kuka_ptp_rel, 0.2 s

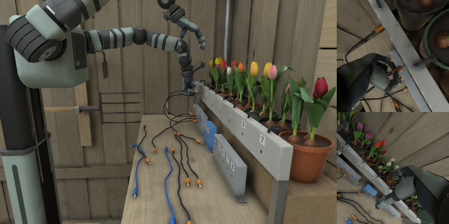R joints 132 -12 73 60 77 -12 -17, 550 81 1209, 0 0 -100, 100 0 0, 81, tips 13 -10 103, 18 89 104, 3 90 105, -11 90 102. L joints 104 35 55 61 61 -18 49, 619 313 957, 33 -58 -75, 14 -75 64, 2, tips 16 -28 89, 18 -47 92, 6 -38 52, -9 -36 47. Torso joints 797. Base. Camera 405 -891 1198, 5 96 -26, 100 -6 -1

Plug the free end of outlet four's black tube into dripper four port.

R: PTP_REL {A1 -0.13, A2 -0.03, A3 -0.14, A4 -0.26, A5 -0.11, A6 -0.06, A7 -0.19}
L: PTP_REL {A1 -0.72, A2 -2.26, A3 -0.74, A4 -4.05, A5 -0.14, A6 -2.06, A7 -1.05}
L: GRIP(0.0)
